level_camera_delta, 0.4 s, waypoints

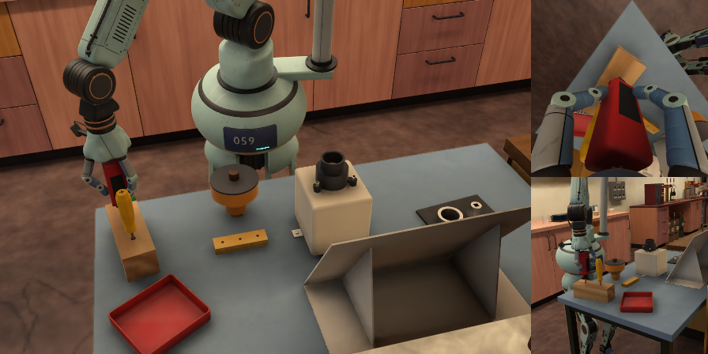R -341 734 935, 2 100 -1, 90 -1 44, 42, tips 0 -27 145, 24 16 145, -29 14 147. Base. Camera 886, -2 61 79, 100 3 0

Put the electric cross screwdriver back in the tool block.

R500500500500500500529t500483500i516507501m488509499 B500500500
